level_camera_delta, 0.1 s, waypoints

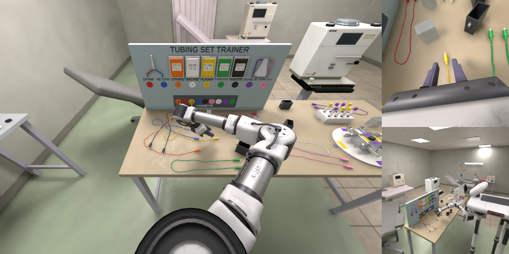R 104 549 510, 65 74 18, 26 0 -97, 32. Base. Head 0 45. Camera 623, 0 71 71, 100 0 0

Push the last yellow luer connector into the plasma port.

R500508498499500500500 B500501500 E501500
